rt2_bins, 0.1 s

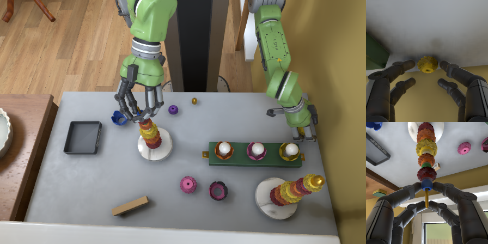R 421 -231 256, 49 -34 -80, 57 82 0, 16, tips 18 -15 146, 18 16 147, -18 7 144, -18 -8 143. L 457 289 27, 27 54 -80, -89 45 0, 41, tips 18 29 147, 18 -28 147, -18 -29 147, -18 28 146. Base. Camera 697 -135 753, -43 2 -90, 16 99 -5

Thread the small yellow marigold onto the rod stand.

0 128 128 128 128 128 130 253 128 124 130 128 131 130 128 128 128 128 128 128 128 129 128 128 128 128 188 128 123 128 128 133 128 128 133 128 128 124 128 128 128 128
